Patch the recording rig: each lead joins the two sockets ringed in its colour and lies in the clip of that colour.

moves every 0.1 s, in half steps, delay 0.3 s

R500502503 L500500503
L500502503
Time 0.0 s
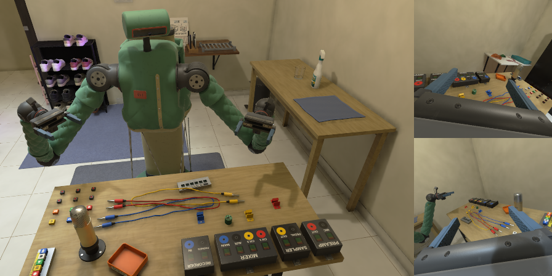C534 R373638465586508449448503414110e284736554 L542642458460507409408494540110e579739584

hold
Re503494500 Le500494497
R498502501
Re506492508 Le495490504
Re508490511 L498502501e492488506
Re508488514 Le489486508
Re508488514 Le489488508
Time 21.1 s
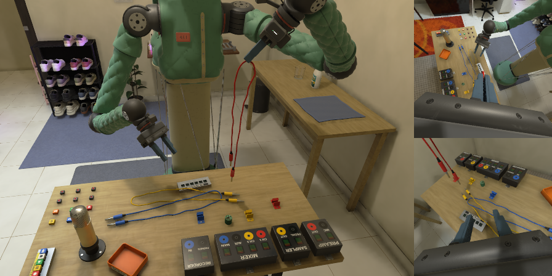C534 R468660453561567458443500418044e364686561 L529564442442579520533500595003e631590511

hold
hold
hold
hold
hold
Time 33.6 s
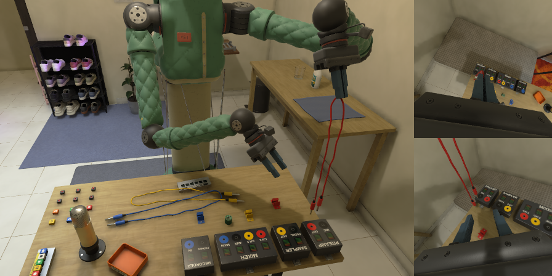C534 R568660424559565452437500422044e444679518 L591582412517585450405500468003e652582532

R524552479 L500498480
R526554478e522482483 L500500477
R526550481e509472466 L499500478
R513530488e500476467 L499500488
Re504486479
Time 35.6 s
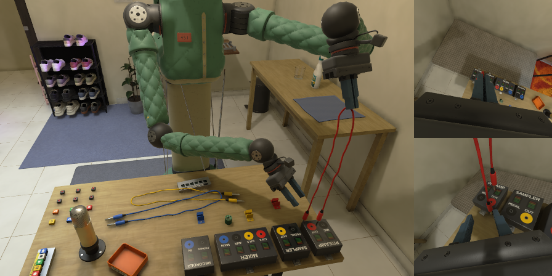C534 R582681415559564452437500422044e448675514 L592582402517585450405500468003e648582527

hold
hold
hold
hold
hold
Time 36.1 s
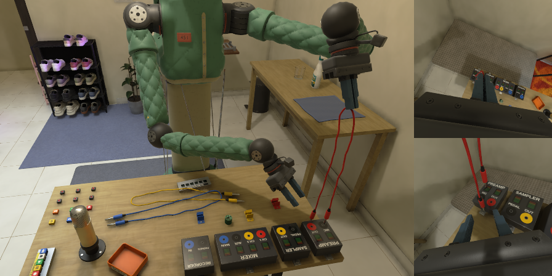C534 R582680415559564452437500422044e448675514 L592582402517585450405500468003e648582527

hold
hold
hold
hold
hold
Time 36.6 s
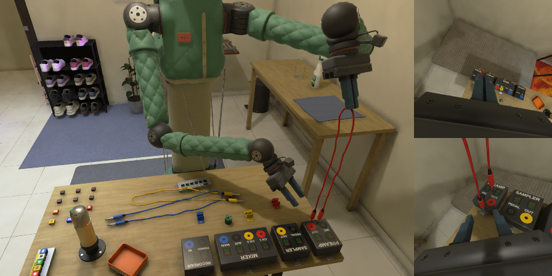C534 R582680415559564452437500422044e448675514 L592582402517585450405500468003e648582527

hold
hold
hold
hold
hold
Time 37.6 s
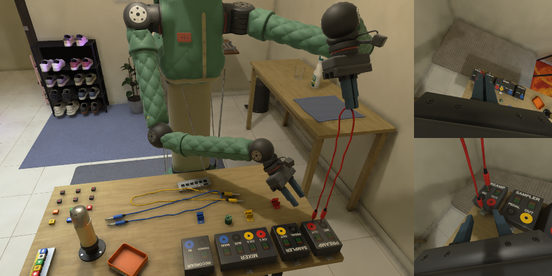C534 R582680415559564452437500422044e448675514 L592582402517585450405500468003e648582527

hold
hold
hold
hold
hold
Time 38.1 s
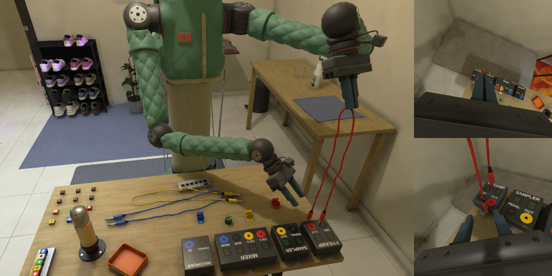C534 R582680415559564452437500422044e448675514 L592582402517585450405500468003e648582527

hold
hold
hold
hold
hold
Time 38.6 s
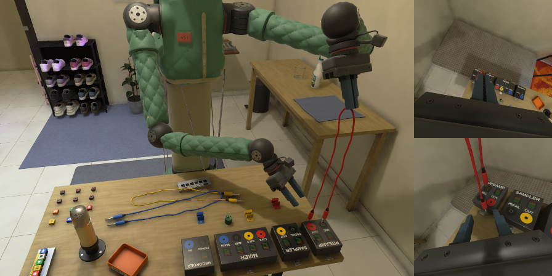C534 R582680415559564452437500422044e448675514 L592582402517585450405500468003e648582527

hold
hold
hold
hold
hold
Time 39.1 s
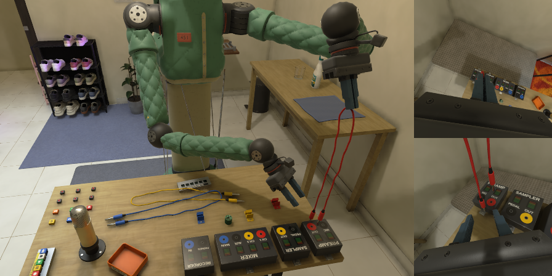C534 R582680415559564452437500422044e448675514 L592582402517585450405500468003e648582527

hold
hold
hold
hold
hold
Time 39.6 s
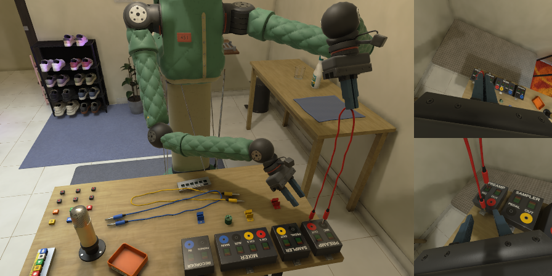C534 R582680415559564452437500422044e448675514 L592582402517585450405500468003e648582527

hold
hold
hold
hold
hold
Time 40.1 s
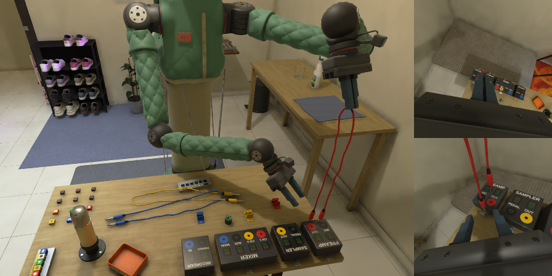C534 R582680415559564452437500422044e448675514 L592582402517585450405500468003e648582527

hold
hold
hold
hold
hold
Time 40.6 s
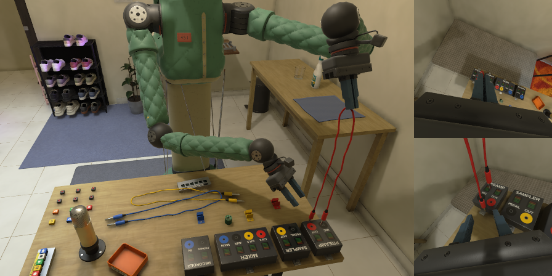C534 R582680415559564452437500422044e448675514 L592582402517585450405500468003e648582527

hold
hold
hold
hold
hold
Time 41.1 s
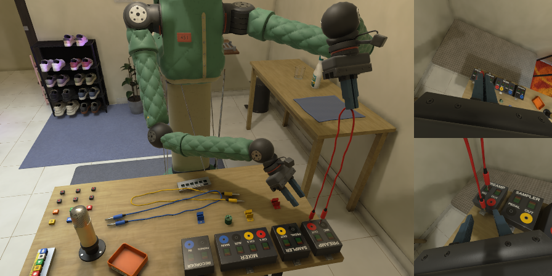C534 R582680415559564452437500422044e448675514 L592582402517585450405500468003e648582527

hold
hold
hold
hold
hold
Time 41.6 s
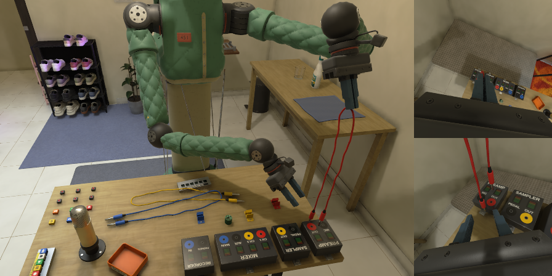C534 R582680415559564452437500422044e448675514 L592582402517585450405500468003e648582527

hold
hold
hold
hold
hold
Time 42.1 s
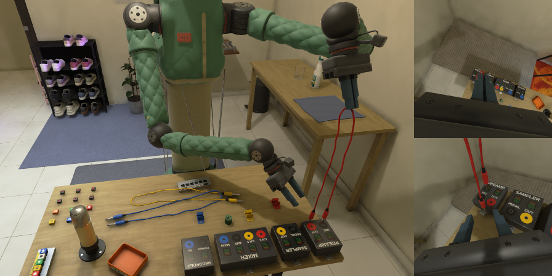C534 R582680415559564452437500422044e448675514 L592582402517585450405500468003e648582527

hold
hold
hold
hold
hold
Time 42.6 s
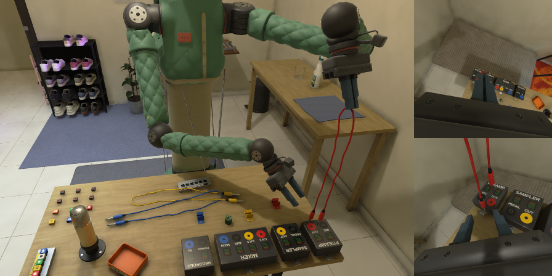C534 R582680415559564452437500422044e448675514 L592582402517585450405500468003e648582527

hold
R515516486499500498493
R532532469498500494492
R536532468
R531522474
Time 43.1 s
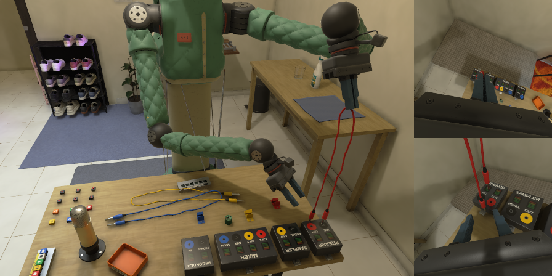C534 R583682414560564452437500422044e450674514 L592582402517585450405500468003e648582527

R527516480e530464467
R524512482e519458458
R513506488e513466468
hold
hold
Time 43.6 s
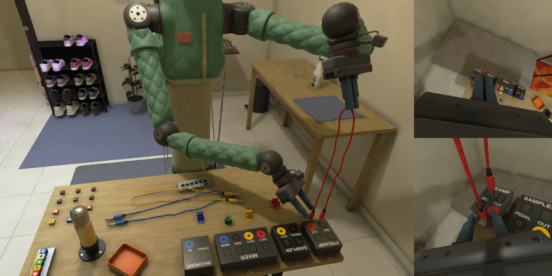C534 R591688407561562451437501422036e456668508 L592582402517585450405500468003e648582527

R497500502500500500464
R498500501
hold
hold
R497496502499500498500
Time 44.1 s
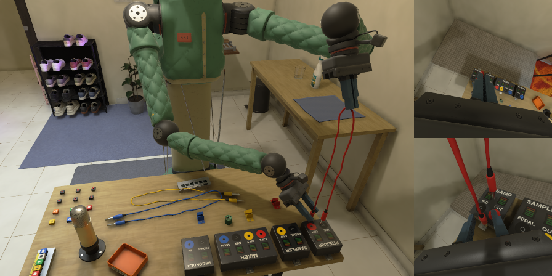C534 R592689406561562451437501422014e456667507 L592582402517585450405500468003e648582527

R497482502498500497500 L495496496
R497468502496500498500 L492494493
R497460502496500498500 L491494492
R496462498496500495500 L493496490
R495474484 L493494490
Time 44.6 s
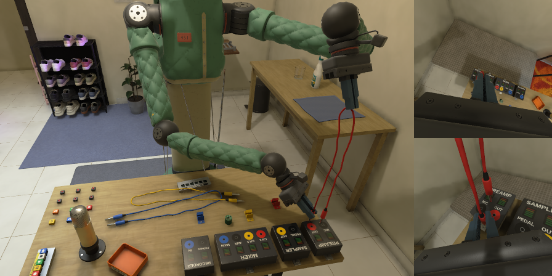C534 R592686406562561450437501422013e456667507 L592582401517585450405500468003e647581526

R496490471 L494494492
R496502468 L494494492
R495508474 L494496492
R496506485 L495496496
hold
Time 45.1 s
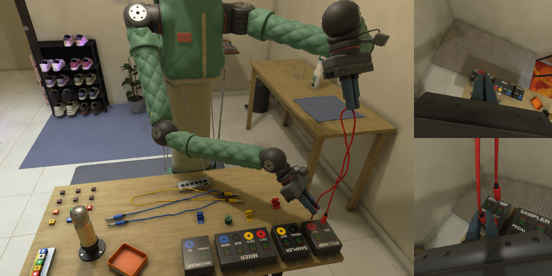C534 R592680401563559449437500422013e456664503 L591581398517585450405500468003e645581524

hold
hold
hold
hold
hold
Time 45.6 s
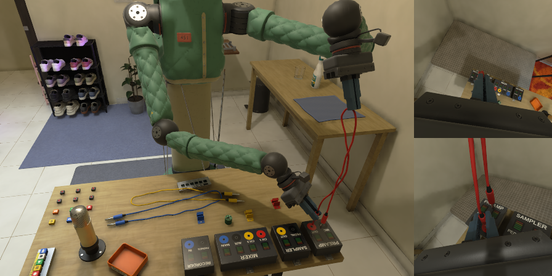C534 R592681398563559449437500422013e456663503 L591580397517585450405500468003e645580523

hold
hold
hold
hold
hold
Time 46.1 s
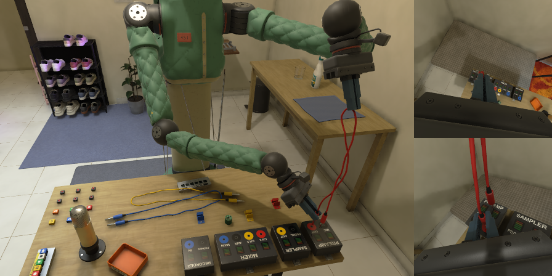C534 R592681398563559449437500422013e456663503 L591580397517585450405500468003e645580523

R495506504496500498500 L497508502
R494512505492500496500 L497518502
R495516504 L497520502
R498516504 L497518502
R498510501 L497512502
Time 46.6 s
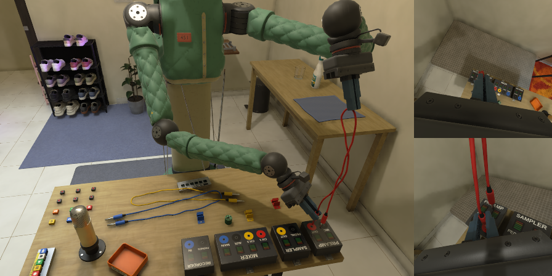C534 R591682398563558448437499422013e455664504 L591582397517585450405500468003e645581524

hold
R497500502
hold
hold
hold
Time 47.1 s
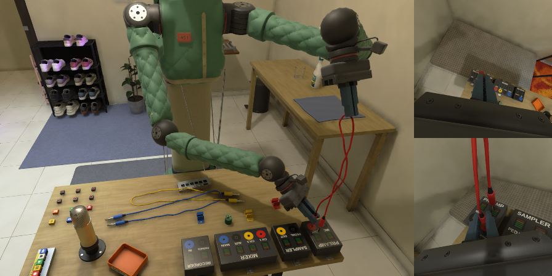C534 R591685398564556447437499422013e455665504 L591585397517585450405500468003e645582524

hold
hold
R497510502 L497506502
R497522502 L497514502
R497530502 L497518502
